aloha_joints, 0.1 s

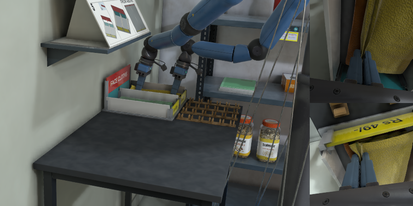R joints -24 21 72 10 -81 -6, 541 35 864, 11 23 -97, -50 85 15, 7. L joints -12 47 25 -11 -65 46, 690 124 864, 18 14 -97, -50 86 3, 7. Torso joints 767. Base. Camera -733 1473 1395, 67 -68 -30, -70 -71 6
[-0.212, 0.826, 0.440, -0.196, -1.126, 0.807, 0.07, -0.426, 0.358, 1.253, 0.173, -1.415, -0.097, 0.07, 0.767, 0.000, 0.000, 0.000]

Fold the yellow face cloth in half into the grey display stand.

[-0.210, 0.814, 0.468, -0.194, -1.141, 0.801, 0.27, -0.427, 0.357, 1.257, 0.173, -1.419, -0.094, 0.28, 0.767, 0.000, 0.000, 0.000]
